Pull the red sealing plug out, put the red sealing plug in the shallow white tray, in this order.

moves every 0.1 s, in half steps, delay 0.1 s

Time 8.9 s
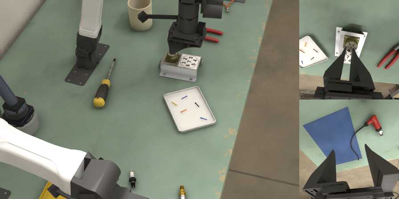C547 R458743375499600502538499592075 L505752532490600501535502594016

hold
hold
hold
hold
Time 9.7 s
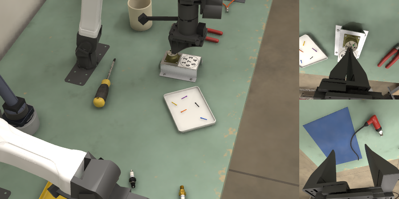C547 R458743375499600502538499592075 L506753532493600501535501594002

L499492504
L499484502
L499476502501498496500
L501468503
L501458503
L504448501
L504440501
L504438501
L502438501
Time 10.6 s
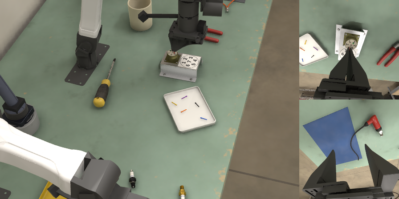C547 R458743375499600502538499592075 L506750532493600501535502594002

L499448502
hold
hold
hold
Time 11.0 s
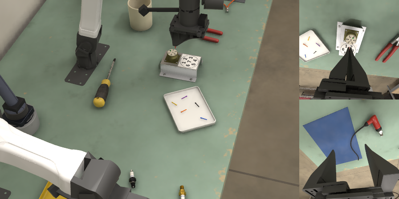C547 R458743375499600502538499592075 L507745532493600501535501594002

L504476478498500493500
L510476450498500489500
L517478408497500486500
L522482370496498482500
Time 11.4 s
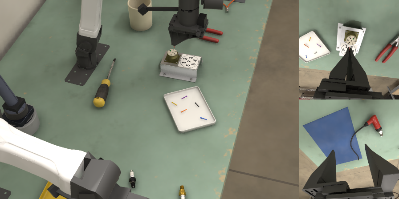C547 R458743375499600502538499592075 L506744531492600501535502594002

L525496343494496481500
L530512330494492483500
L535536328494490483500
L536552330494488483500
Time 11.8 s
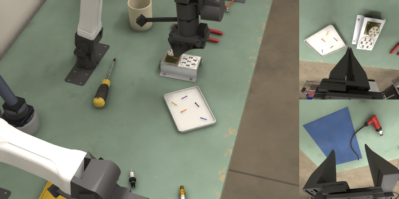C547 R458743375499600502538499592075 L508741513500600499540501592002

L538566337494486483500
L537576345492488480500
L538586367492488480500
L536592396494488481500
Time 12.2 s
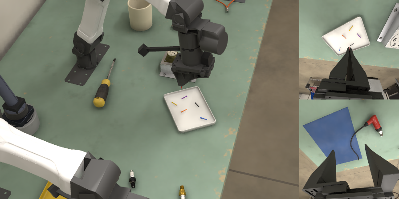C547 R458743375499600502538499592075 L510748490505600497539501592002

L532582429495490483500
L530568453495490485500
L522552476498492489500
L512540490
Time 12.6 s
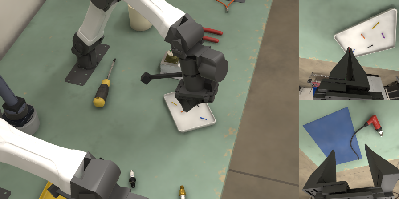C547 R458743375499600502538499592075 L513758478511599493537502593002

hold
hold
L501538504504498501500
L500548511
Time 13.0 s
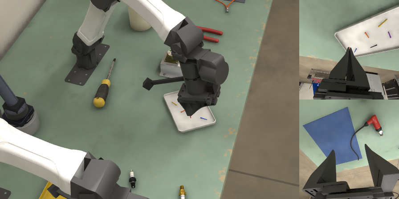C547 R458743375499600502538499592075 L515760476515599492536502593002

L499556515505500504500
L501556515
L502550511505502504500
L505540508
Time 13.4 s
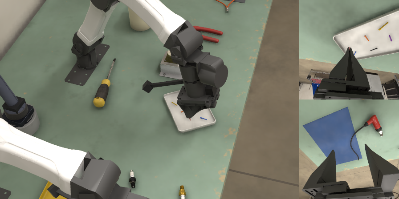C547 R458743375499600502538499592075 L515764477514599493535502594002

hold
hold
hold
L503526510503502503510
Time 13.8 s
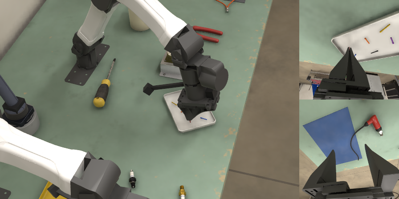C547 R458743375499600502538499592075 L515766477514599493535502593002

hold
hold
L501508509
L499480508503502503525
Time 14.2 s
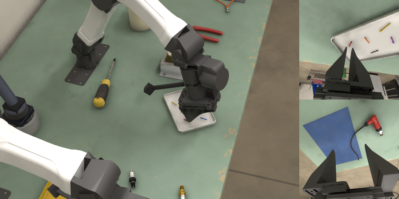C547 R458743375499600502538499592075 L516766477514599493536502593012

L499448508
L499414508503502503540
L503388503
L503382503
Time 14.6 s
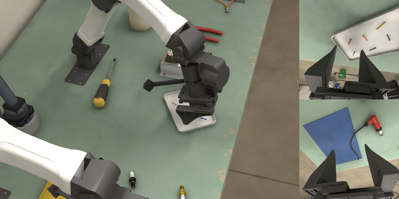C547 R458743375499600502538499592075 L516761477513599493536501593070

L495394509
L488414515
L485438518
hold
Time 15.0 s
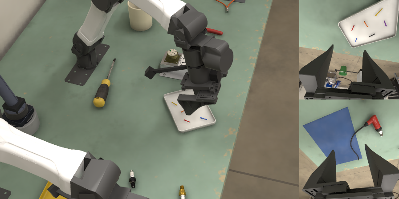C547 R458743375499600502538499592075 L517748476515599492536502593074

hold
hold
hold
hold
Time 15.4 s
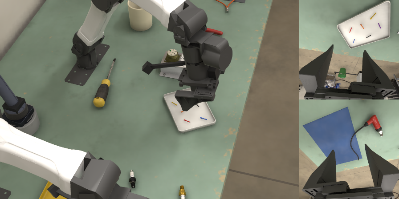C547 R458743375499600502538499592075 L515747478512599495536501593074

hold
hold
hold
hold
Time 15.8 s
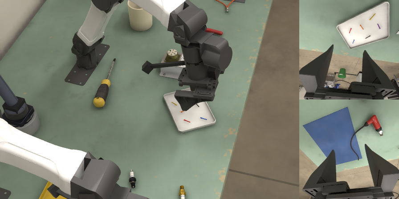C547 R458743375499600502538499592075 L515747478511599495536500593074

hold
hold
hold
hold
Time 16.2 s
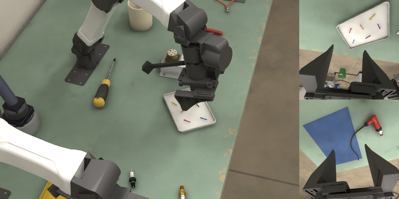C547 R458743375499600502538499592075 L515747478511599495536500593074

done
